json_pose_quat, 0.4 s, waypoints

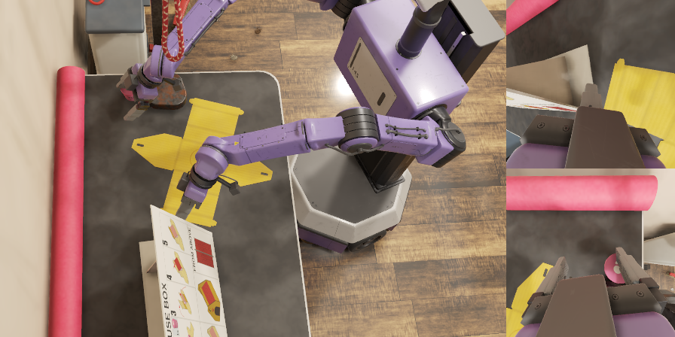R 734 -257 58, 50 -14 -86, -16 -98 6, 92. L 724 121 87, 50 23 -84, -52 -69 -50, 0. Base. Camera 946 646 1654, -26 -33 -91, -90 42 10
{"right": {"position": [0.734, -0.257, 0.058], "rotation": [0.052, 0.961, -0.071, 0.263], "gripper": 0.092}, "left": {"position": [0.724, 0.121, 0.087], "rotation": [0.202, -0.898, 0.334, -0.201], "gripper": 0.000}, "base": [0.000, 0.000, 0.000]}

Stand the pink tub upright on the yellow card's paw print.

{"right": {"position": [0.733, -0.261, 0.054], "rotation": [0.038, 0.962, -0.075, 0.260]}, "left": {"position": [0.724, 0.116, 0.087], "rotation": [0.203, -0.898, 0.335, -0.200]}, "base": [0.000, 0.000, 0.001]}
